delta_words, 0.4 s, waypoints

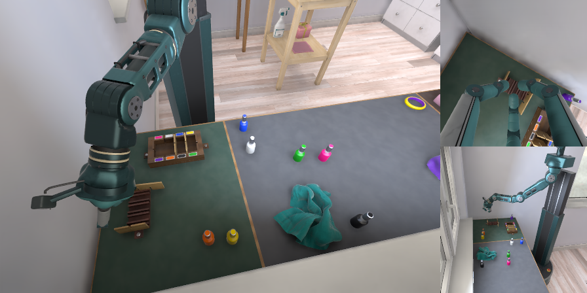R -251 431 161, -41 91 -8, -19 0 98, 20, tips 0 -19 152, 16 9 152, -15 9 152. Base. Camera 622, -1 80 59, 100 1 0

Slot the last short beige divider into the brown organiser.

R down 101 tipaway 0 open 1t500500500i499500499m500500500 B500500500
